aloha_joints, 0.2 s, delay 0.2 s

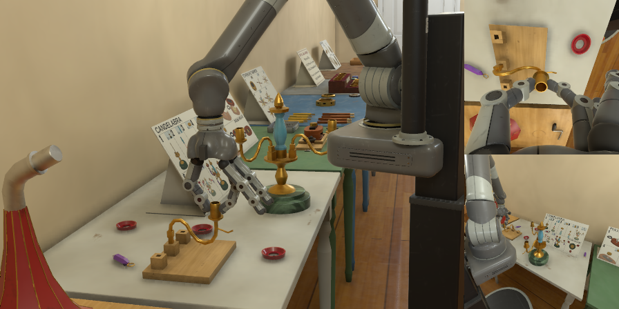R joints -71 28 -11 112 -4 47 -156, 296 439 950, 0 0 -100, -94 -33 0, 16, tips 0 -22 175, 30 117 163, 0 18 177, -30 115 165. Torso joints 791. Base. Camera -502 1434 1374, 58 -78 -24, -81 -59 -5
[-1.237, 0.489, -0.190, 1.958, -0.078, 0.823, -2.727, 0.11, 0.000, -0.022, 0.175, 0.030, 0.117, 0.163, 0.000, 0.018, 0.177, -0.030, 0.115, 0.165, 0.791, 0.000, 0.000, 0.000]

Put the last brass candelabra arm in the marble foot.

[-1.239, 0.445, -0.191, 1.946, -0.117, 0.890, -2.730, 0.01, 0.000, 0.007, 0.161, 0.030, 0.104, 0.172, 0.000, -0.024, 0.152, -0.030, 0.105, 0.172, 0.791, 0.000, 0.000, 0.000]
